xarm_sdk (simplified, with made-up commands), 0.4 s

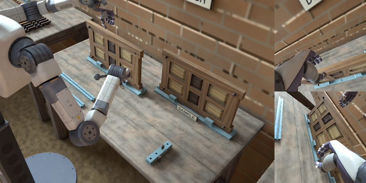R 461 -331 153, 22 -7 -97, 81 57 15, 23, tips 15 28 125, 23 66 125, 6 66 126, -10 41 66, -21 39 59. L 666 -96 344, -1 -14 -99, -100 7 0, 42, tips 15 -19 124, 21 -76 125, 4 -75 126, -13 -76 121, -27 -77 109. Base. Camera -447 -1008 1098, 63 40 -66, 55 -84 1
right.set_servo_cartesian([461.0, -331.2, 152.7, 171.5, 10.6, 124.0])
right.set_gripper_position(208)
right.move_thumb(14.9, 27.7, 124.7)
right.move_index(23.5, 66.1, 125.3)
right.move_middle(6.0, 66.2, 125.6)
right.move_ring(-10.0, 40.7, 65.6)
right.move_little(-21.1, 39.1, 59.3)
left.set_servo_cartesian([665.5, -96.2, 344.0, -179.8, -8.0, -93.9])
left.set_gripper_position(368)
left.move_thumb(15.1, -18.9, 124.0)
left.move_index(20.8, -75.6, 125.5)
left.move_middle(3.7, -75.4, 125.6)
left.move_ring(-12.7, -75.6, 121.5)
left.move_little(-27.1, -77.2, 109.4)
base.move(0.0, 0.0, 0.0)

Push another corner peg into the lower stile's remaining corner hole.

right.set_servo_cartesian([427.8, -422.2, 123.6, 172.5, -3.9, 114.0])
right.set_gripper_position(206)
right.move_thumb(15.1, 27.6, 124.7)
right.move_index(23.5, 66.2, 125.3)
right.move_middle(6.0, 66.3, 125.6)
right.move_ring(-10.1, 40.8, 65.7)
right.move_little(-20.8, 39.1, 59.3)
left.set_servo_cartesian([665.4, -96.1, 344.0, -179.8, -8.0, -93.9])
left.set_gripper_position(367)
left.move_thumb(15.3, -18.7, 123.7)
left.move_index(21.1, -75.1, 125.3)
left.move_middle(3.7, -74.7, 125.7)
left.move_ring(-12.7, -74.9, 121.4)
left.move_little(-27.2, -76.9, 109.4)
